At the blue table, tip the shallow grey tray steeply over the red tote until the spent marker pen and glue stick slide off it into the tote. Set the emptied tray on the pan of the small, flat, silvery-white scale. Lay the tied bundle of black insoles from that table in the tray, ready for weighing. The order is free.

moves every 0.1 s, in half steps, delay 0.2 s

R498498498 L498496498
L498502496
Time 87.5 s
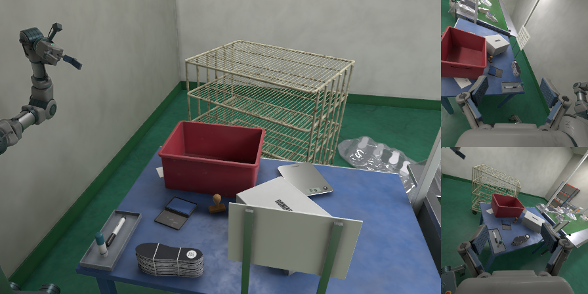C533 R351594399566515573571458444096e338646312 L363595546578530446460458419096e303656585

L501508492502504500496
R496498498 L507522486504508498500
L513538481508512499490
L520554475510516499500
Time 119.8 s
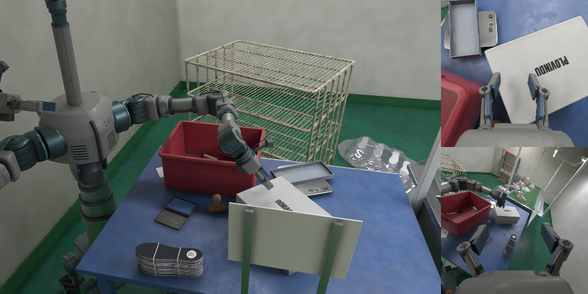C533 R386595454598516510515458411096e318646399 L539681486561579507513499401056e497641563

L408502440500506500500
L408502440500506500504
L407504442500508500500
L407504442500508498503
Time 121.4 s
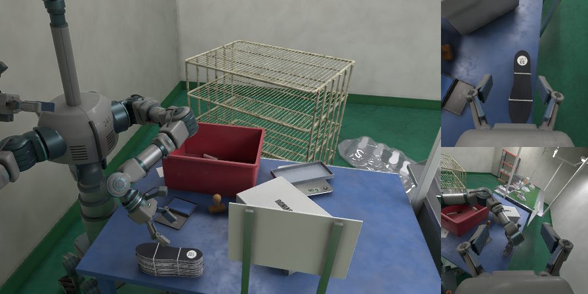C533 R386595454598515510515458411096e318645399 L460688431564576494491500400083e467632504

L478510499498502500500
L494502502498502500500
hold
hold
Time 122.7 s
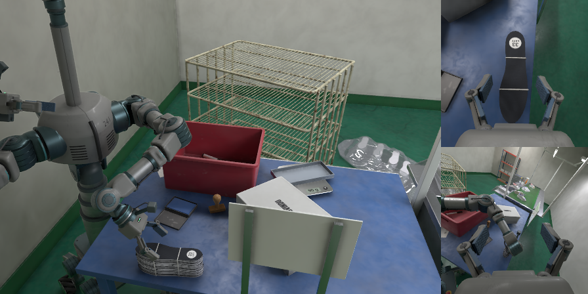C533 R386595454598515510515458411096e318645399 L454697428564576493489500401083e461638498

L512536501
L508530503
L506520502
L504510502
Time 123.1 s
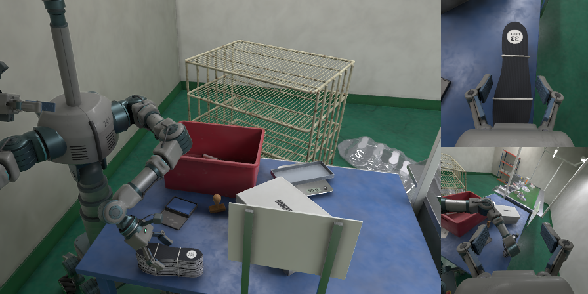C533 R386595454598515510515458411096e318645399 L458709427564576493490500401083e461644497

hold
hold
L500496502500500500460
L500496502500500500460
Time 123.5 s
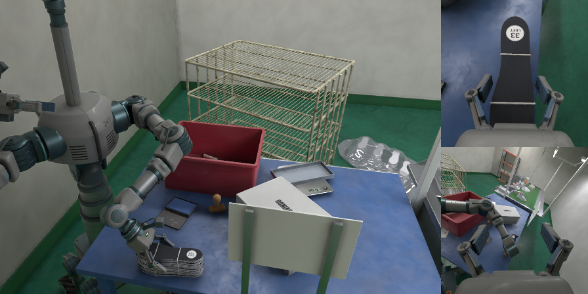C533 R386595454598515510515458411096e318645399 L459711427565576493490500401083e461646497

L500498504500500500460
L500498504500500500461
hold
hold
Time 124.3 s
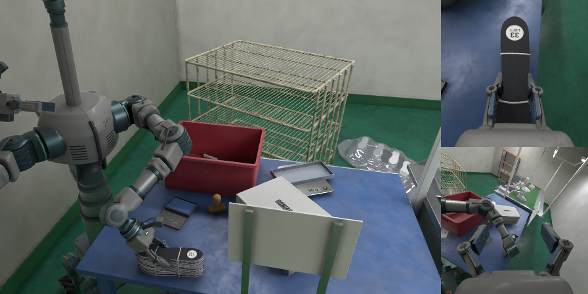C533 R386595454598515510515458411096e318645399 L458710427564576494489500401037e461646497

L500436502
L498418504
L500416504
L502434502
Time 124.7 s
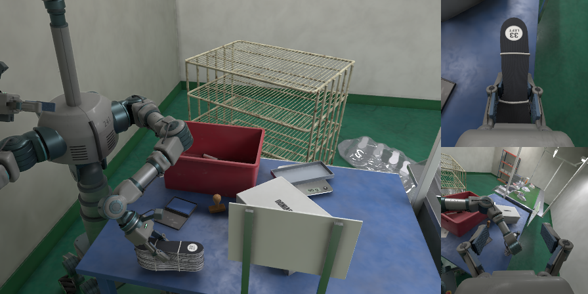C533 R386595454598515510515458411096e318645399 L459701427564576493489500401036e462642498

L502458502
L500478504
hold
hold
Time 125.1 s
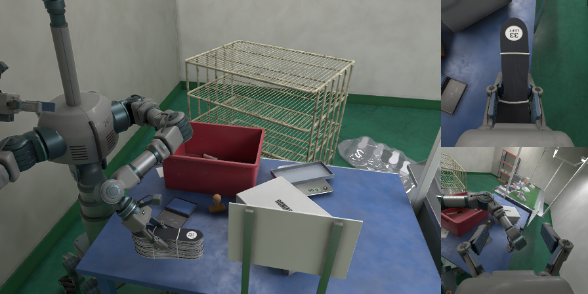C533 R386595454598515510515458411096e318645399 L459689427564576493490500401036e462634500

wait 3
L502498504
L504500504
hold
hold
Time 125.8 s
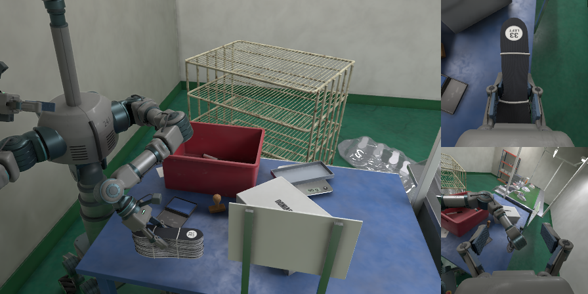C533 R386595454598515510515458411096e318645399 L459689427564576493490500401036e462634500

hold
L506492506
L517488511498498500500
L533482518498496500500
L549476525500496500500
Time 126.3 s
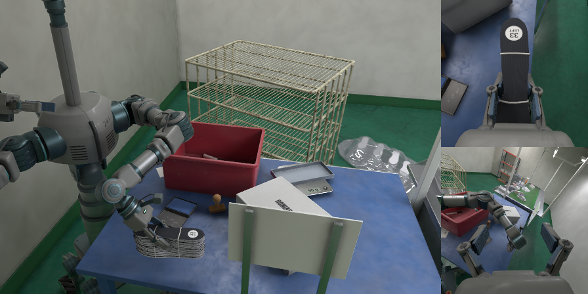C533 R386595454598515510515458411096e318645399 L460688427564576493490500401036e463634500

L566468530500494500500
L582462537500492500500e538478540
L588460542500492500500
L592458542500492498500
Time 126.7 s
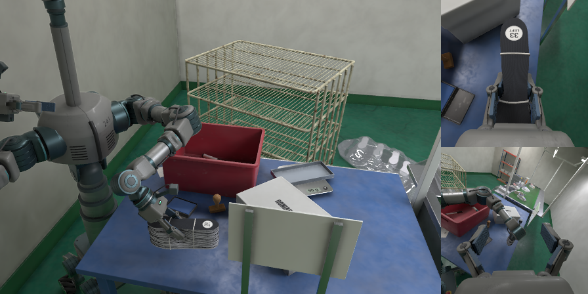C533 R386595454598515510515458411096e318645399 L472683433564576495494499400036e470631507

L591462544502492498500
L591466548500492498500
L589470550500492500500
L587474552500492500500
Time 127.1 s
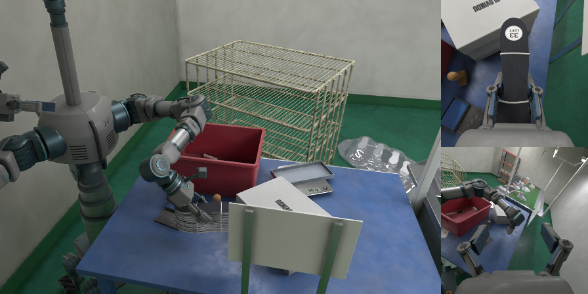C533 R386595454598515510515458411096e318645399 L493676443565576500500500400036e478627518

L587480556500492500500
L586486560500492498500
L588488562500492498500
L586490562500492500500e521502549
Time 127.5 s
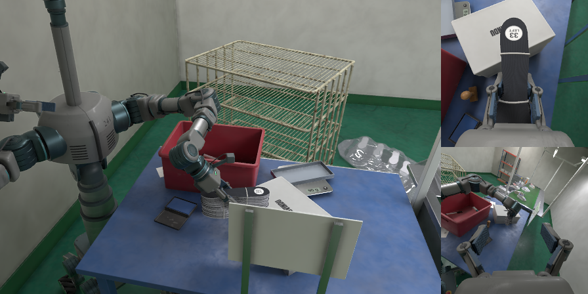C533 R386595454598515510515458411096e318645399 L512672455564576504506500400036e486626531

L586492564500492500500e519504549
L586494564500492498500e515504543
L586494562500492498500
L586492562500492500500
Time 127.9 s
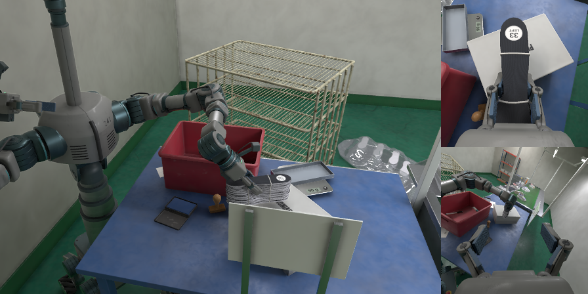C533 R386595454598515510515458411096e318646399 L531671468564576508512500401036e491626543

L586492564500492500500
L584492563498492498500
L584492563498492498500
L584492561500494498500
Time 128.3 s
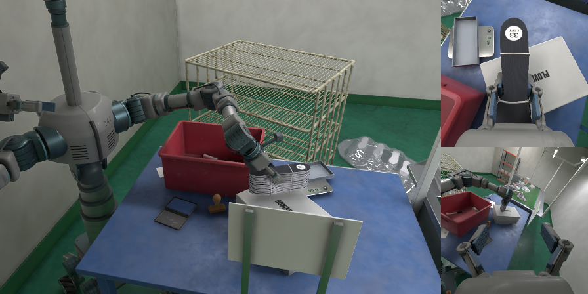C533 R386595454598515510515458411096e318646399 L551670482563577512518500402036e493628552

L586492560500494498500
L586494562500492498500
L580498559500492498500
L573506557500494498500
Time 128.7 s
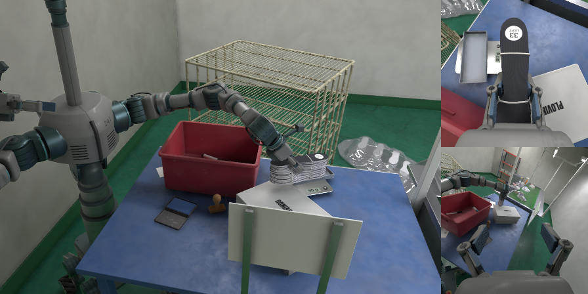C533 R386595454598515510515458411096e318646399 L570669497563577515523500403036e495630558

L563520552500494498500
L557532550
L545542543500496498500
L536542536
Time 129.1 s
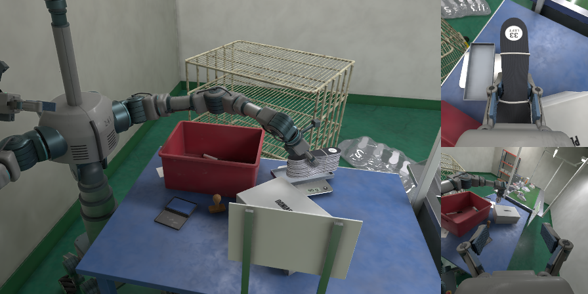C533 R386595454598515510515458411096e318646399 L586673509562577518528500404036e496634557

L522532525500498498500
L511518517
L501506508
hold
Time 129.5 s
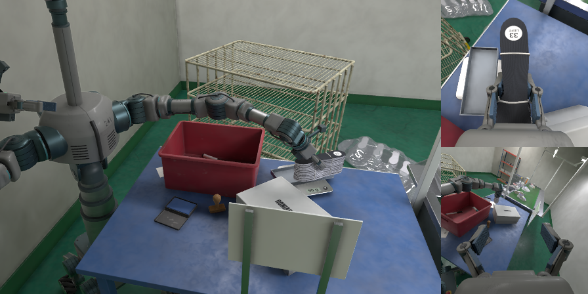C533 R387595454598516510515458411096e318646399 L593682517562576520530500405036e496640556

hold
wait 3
L494494500
L492492497
hold
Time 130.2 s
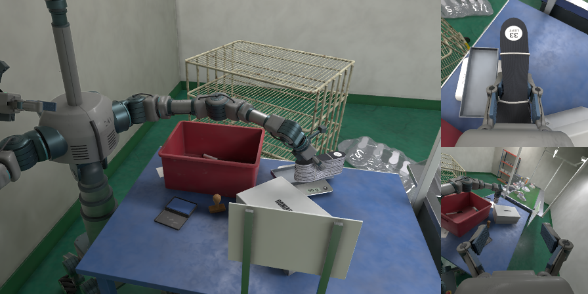C533 R386595454598516510515458411096e318646399 L594683517562576520530500405036e496641556

hold
hold
L494498508
L491500517
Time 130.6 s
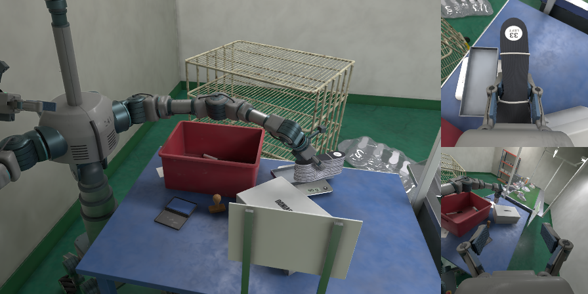C533 R386595454598516510515458411096e318646399 L593683517562576520530500405036e496641556

L488504535e504496538
L485510551e505496554
L482514561498500502500
L480518569
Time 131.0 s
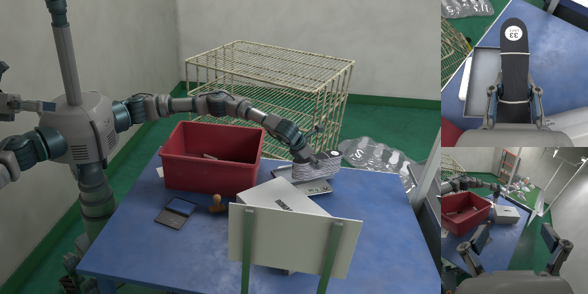C533 R386595454598516510516458411096e318646399 L592684522562576520530500405036e497640562

L481520573500502500500
L482518567500502500500
L482520557
L487520543
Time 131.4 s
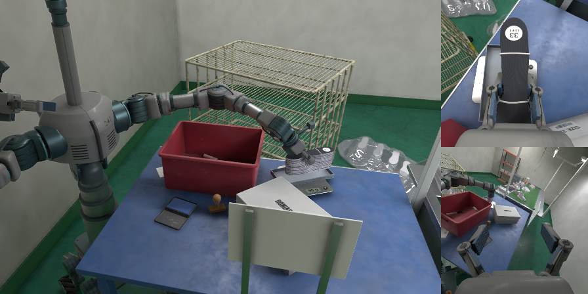C533 R386595454598516510516458411096e318646399 L589689535562576519530500404036e496641580

L490522527
L493522514
L496524506
L496524504
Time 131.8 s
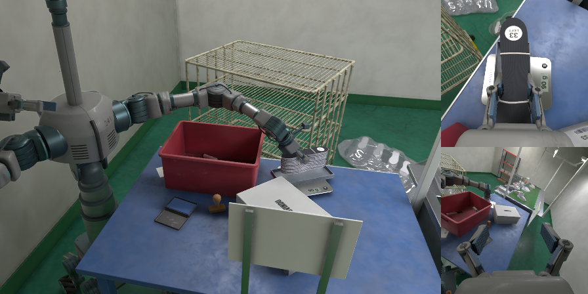C533 R387594455598516510516458411096e318646399 L586695545562576519529499404036e494643590

L496524500
L496524500
L496522500
L496518500
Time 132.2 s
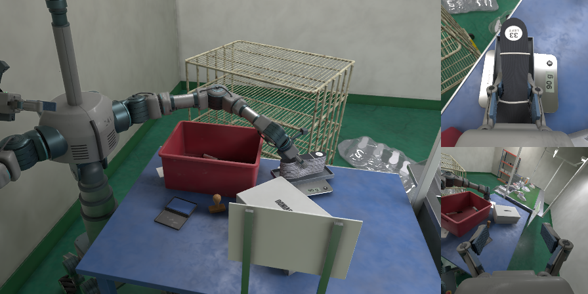C533 R387594454598516510516458411096e318646399 L586701546562576519530500405036e495646590

L496512500
L496508500500500500540
L498506500500500500540
L498504500500500502537
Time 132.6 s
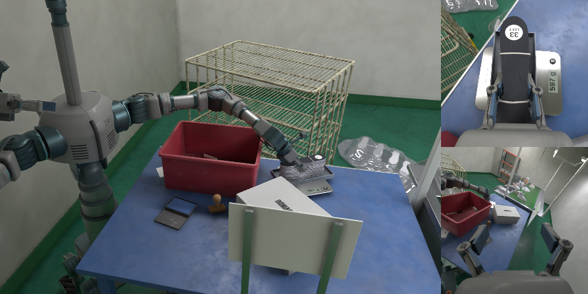C533 R386594454598515510515458411096e318646399 L586705546562576519530500405037e495647589

hold
hold
hold
L496492502
